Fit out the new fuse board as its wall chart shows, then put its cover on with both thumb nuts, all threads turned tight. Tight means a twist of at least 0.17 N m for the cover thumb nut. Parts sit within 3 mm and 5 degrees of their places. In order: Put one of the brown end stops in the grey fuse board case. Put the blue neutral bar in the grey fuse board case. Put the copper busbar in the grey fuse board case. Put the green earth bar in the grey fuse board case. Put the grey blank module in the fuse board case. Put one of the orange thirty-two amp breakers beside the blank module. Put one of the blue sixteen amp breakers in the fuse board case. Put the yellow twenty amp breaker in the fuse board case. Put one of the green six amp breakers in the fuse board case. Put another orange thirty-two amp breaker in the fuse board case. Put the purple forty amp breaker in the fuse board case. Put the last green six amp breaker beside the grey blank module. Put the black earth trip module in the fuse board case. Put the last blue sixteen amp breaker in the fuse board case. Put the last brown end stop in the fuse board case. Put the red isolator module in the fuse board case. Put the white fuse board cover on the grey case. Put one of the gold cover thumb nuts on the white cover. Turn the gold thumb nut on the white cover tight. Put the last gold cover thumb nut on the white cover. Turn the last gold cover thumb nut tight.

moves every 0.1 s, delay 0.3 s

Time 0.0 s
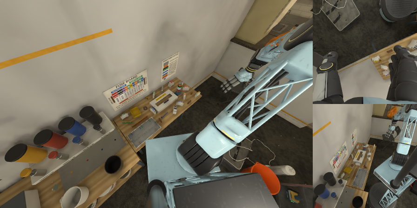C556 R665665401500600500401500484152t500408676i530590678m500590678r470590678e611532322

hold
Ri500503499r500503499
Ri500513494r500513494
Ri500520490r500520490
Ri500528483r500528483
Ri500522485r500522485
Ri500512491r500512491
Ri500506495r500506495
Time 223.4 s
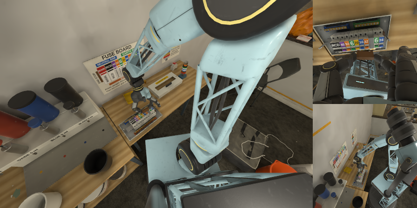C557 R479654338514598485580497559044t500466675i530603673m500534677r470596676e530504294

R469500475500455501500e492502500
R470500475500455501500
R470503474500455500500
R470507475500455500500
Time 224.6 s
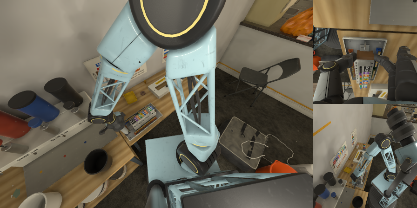C557 R447671313515598515433499574044t500466675i530603673m500534677r470596676e509510301

hold
R501500501
hold
hold
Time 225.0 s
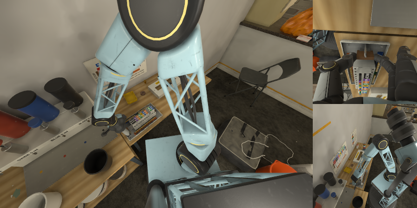C556 R447675313514598515433498575044t500466675i530603673m500534677r470596676e504513304

hold
R500502499502500501500
R500504498503499501500
R501504498
R501503499
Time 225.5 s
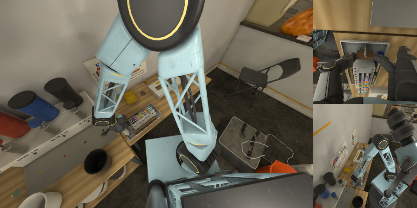C556 R447675313514598515434498575044t500466675i530603673m500534677r470596676e504513304

R500502501
R499502501
R499502501
R499502501
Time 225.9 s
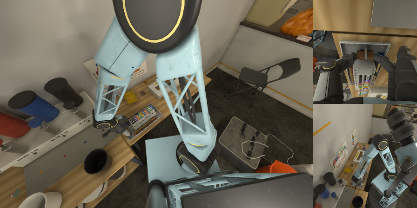C556 R448677313513598517433496574044t500466675i530603673m500534677r470596676e503513303

R500505501
R501509501
R501511501
R501513502
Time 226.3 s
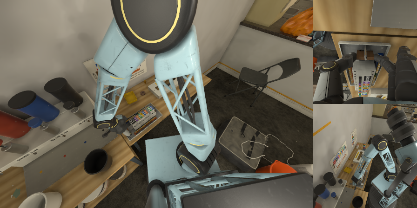C556 R447678313513598517433496574044t500466675i530603673m500533678r470596676e502514304

R500513502
hold
hold
R501507501
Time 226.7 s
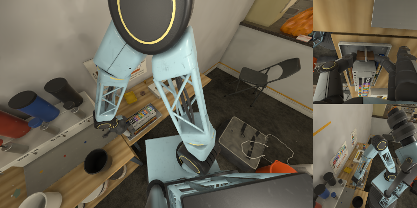C556 R447679313513598517433496574044t500466674i530603673m500534677r470596676e500514304

R501502500
R500501500500500499500
R500499500
hold
R501498500
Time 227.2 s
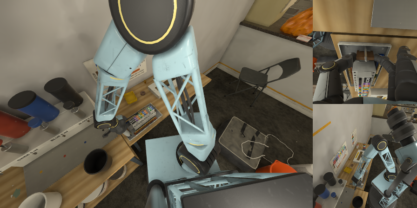C556 R447678313513598517433496574044t500466674i530603673m500533677r470596676e501514304

hold
hold
Rt500521494i500503498m500469490
R501499500t500499500i500501500m500499500
Rm500500501
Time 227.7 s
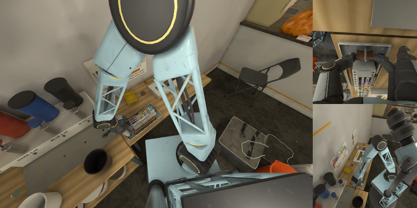C556 R447678313514598517433496574044t500465675i530603673m500533677r470596676e501514304

R501499500m500500499
Rt500500499m500499500
R500498500t500499500m500500499r500502499
R500492500t500495500i500503498m500503500r500505498
R501484501t500490501i500512492m500508500r500515492e515494497
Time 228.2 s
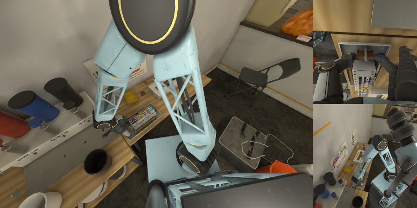C556 R447678313514598517433496574050t500463675i530603673m500536678r470596676e501514304

R504470505500499500500i500513491r500517490
R508460514499496500500t500495500i500511492m500505500r500516490
R516461527499493501500t500498500i500507495r500514489
R524470541498489501500i500505496r500511491
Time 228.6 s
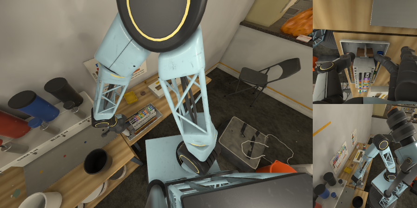C556 R448673313514598517433496574060t500457675i530610669m500541678r470605671e504512303

R530482552498487501500i500505495
R533490556499486501500i500506494r500504497
R534496557499485501500
R534499558499484501500i500505496r500501499
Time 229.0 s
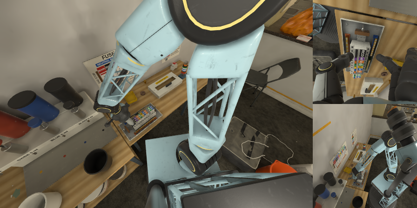C556 R455659326510598517424497565066t500454675i530619662m500544678r470621659e521506296

R534500559499485501500
R534499558499485500500i500505496
R534499558499485500500i500504496
R534500558499484500500
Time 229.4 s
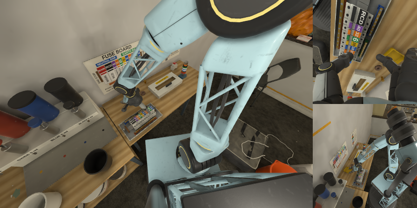C556 R468657350505599516412497547066t500454675i530620661m500544678r470624657e531504296

R534500558499484501500
R533500558499485501500
R534500558499485500500
R534500558499485500500e527514536
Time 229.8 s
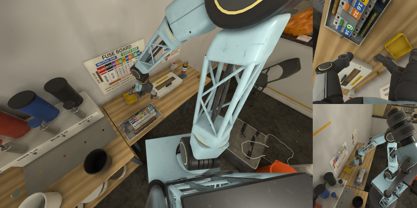C556 R482657374501599514404497527066t500454675i530624657m500544678r470624657e537506305

R534500558499485500500e530517536
R534500558499485500500
R533500558499485500500
R533499558499485500500
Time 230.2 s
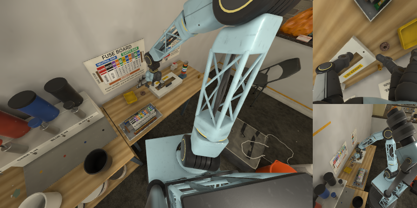C556 R496657398497599511400497505066t500454675i530625657m500544678r470624657e547511319

R534500558499485499500
R533501558499485499500
R532500558499485499500
R533500558499485499500
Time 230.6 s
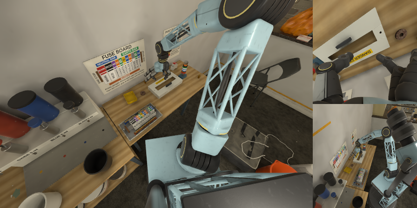C556 R510657422495600507401497483066t500454675i530625657m500544678r470624657e560520334

R534500558499485499500
R533501558499485499500
R533501558499485499500
R532501557500485499500
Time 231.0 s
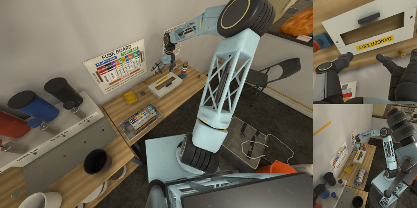C556 R523657446495600503408497462066t500454675i530625657m500544678r470624657e569533349

R531501555500486499500
R529502553500486498500
R526506549500487498500
R523511544500489498500
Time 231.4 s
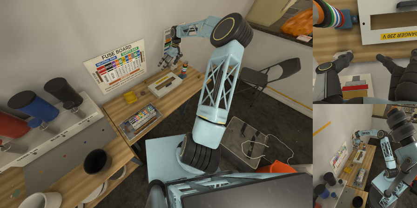C557 R537657470495600500418496443066t500454675i530625657m500544678r470624657e575550364

R516513530501493499500e487533520
R507513515501496499500e490516510
R501507505e494503503
R499503502
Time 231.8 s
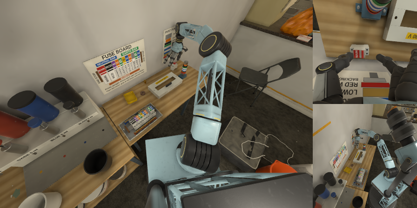C556 R548660489497600497429496429066t500454675i530625657m500544678r470624657e573571378

R499501501
hold
hold
hold
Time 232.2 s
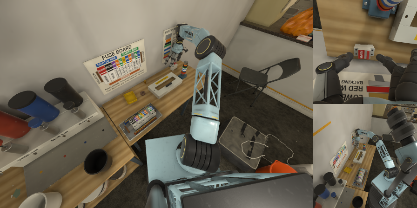C556 R549663492498600498431497428066t500454675i530625657m500544678r470624657e570576381

R498507502t500501500m500499500
R497513504t500505500m500495500
R497518504500501500500
R499515502t500505500m500495500
R500510500t500505500m500495500
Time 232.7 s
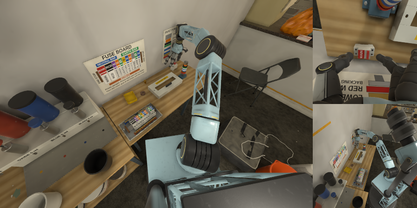C556 R549664492498600498431497428066t500454675i530625657m500544678r470624657e569577381

R500505500t500505500m500495500
Rt500505500m500495500
Rt500505500m500495500
Rt500505500m500495500
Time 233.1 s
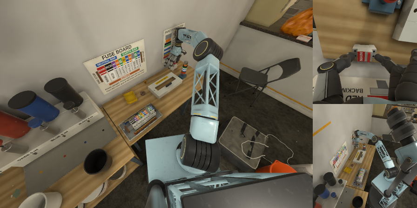C556 R548670493498600498430497429056t500459676i530625657m500538678r470624657e569580382

Rt500505500m500496500
Rt500505500m500496500
Rt500506499i500499501m500490498r500499501
R500500500t500521493i500494505m500468488r500497503
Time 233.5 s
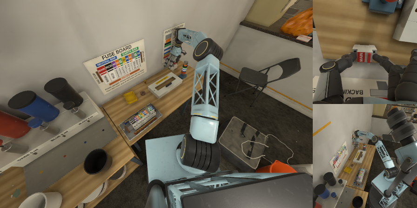C556 R548671493498600498430497429044t500465676i530625657m500532678r470624657e569580382

Rt500534486i500493506m500450474r500494505
R500498500t500538483i500492506m500446469r500492506
R500492500t500539482i500492506m500445468r500492506
R500482500t500538483i500492506r500492506
R500466500i500492505r500492505
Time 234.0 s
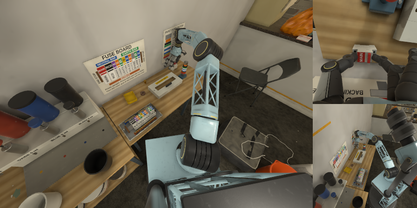C557 R548671493498600498430497429038t500468675i530619661m500529677r470620660e569580382

R500452500i500492505r500492505
R500444499i500492505r500492505
R498443498500499500500i500492505r500493504
R492447487500497500500i500492505r500493504
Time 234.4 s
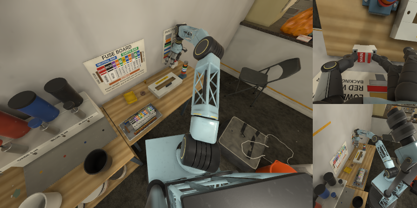C557 R548661493498600499430498429037t500469675i530610668m500529677r470610667e568578381

R485455474500494499500i500491504r500493504
R480471463499491499500
R478488460499490500500i500496502r500494503e512461472
R476499457499490501500
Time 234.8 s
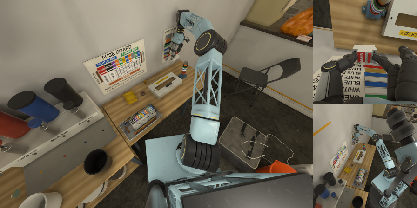C557 R546639490498600499432498427037t500469675i530600674m500529677r470602672e566569378

R472499449500488501500
R468498442499486500500
R466498440499486500500
R467499441499486501500
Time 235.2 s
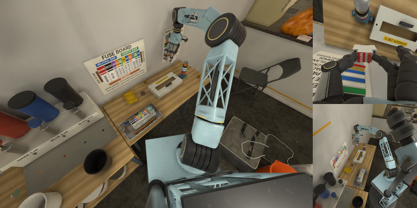C557 R536635473499600499443498418037t500469675i530595676m500529677r470596675e570551366

R467499441499486501500
R467499441499485501500
R466499441499485501500
R467499441499486500500e496478470
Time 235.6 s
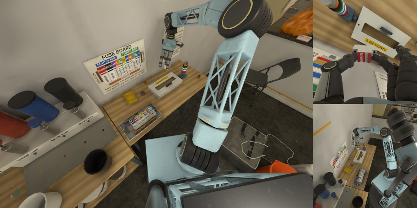C557 R523634448499600499461499408037t500469675i530595676m500529677r470595676e571534351

R467498441499486500500
R467499442499486501500
R466499441499486501500
R466499441498485500500
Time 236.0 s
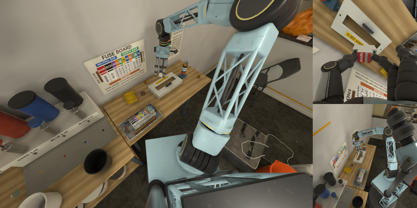C556 R510634424500600499481499402037t500469675i530595676m500529677r470595676e569523337

R466498441498485500500
R467498442499486501500
R467498441499486501500
R466499441499486501500
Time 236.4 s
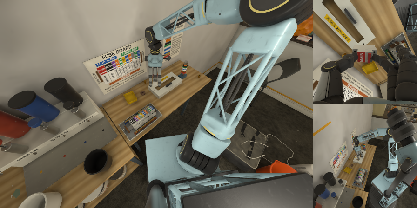C556 R496634399501600498502498400037t500469675i530595676m500529677r470595676e565515324

R466499442499485501500
R467498442499485500500
R467498441499486500500
R466499441499486501500
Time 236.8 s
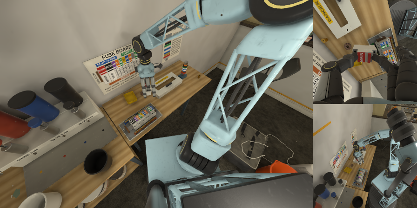C557 R483635374501600498522498402037t500469675i530595676m500529677r470595676e559508311

R466499441499486501500
R466498442499486501500
R465498442499485501500
R467500444499486501500
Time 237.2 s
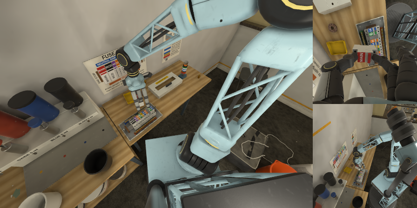C556 R470635350502600499542498409037t500469675i530595676m500529677r470595676e552504300

R472507451498488500500e497505524
R476514459498490500500e500512547
R483523474498493501500e497516557
R489530485499496501500e492519556
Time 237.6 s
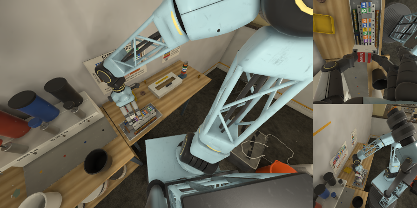C556 R457635326502600499559498419037t500469675i530595676m500529677r470595676e546502293

R495536493e487518548
R498538498e483516535
R500532499
R500523500
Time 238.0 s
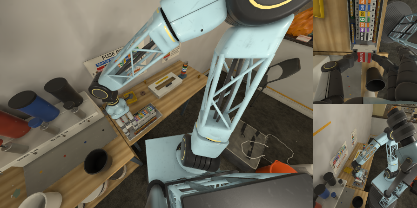C556 R451646316503600498566497425037t500469675i530595676m500529677r470595676e544508312

R500513501
R500506500
R500502500
hold
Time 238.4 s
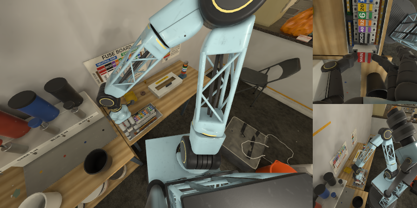C556 R450658316502600497566497425037t500469675i530595676m500529677r470595676e537513323

hold
hold
R505500503
R508502507
R507503506499500501500
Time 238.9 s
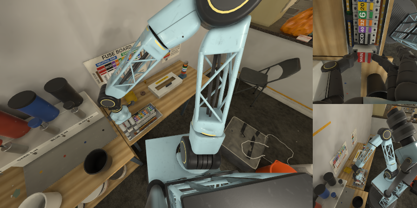C556 R450659316502600498566497425037t500469675i530595676m500529677r470595676e536514324

R502503503
R500505501500500500500
R500507500
R500508499
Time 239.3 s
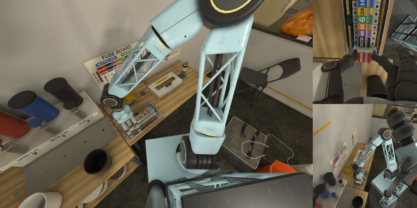C556 R452660318501600497566497425037t500469675i530595676m500529677r470595676e537514325

R500508499
R500505500
R500502500
R500500500
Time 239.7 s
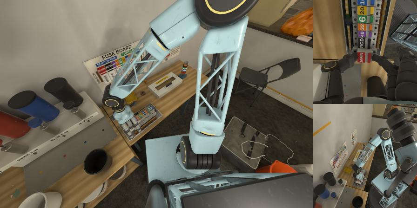C556 R453663318501600497566497425037t500469675i530595676m500529677r470595676e536515327

hold
hold
hold
R500505500
R499510500
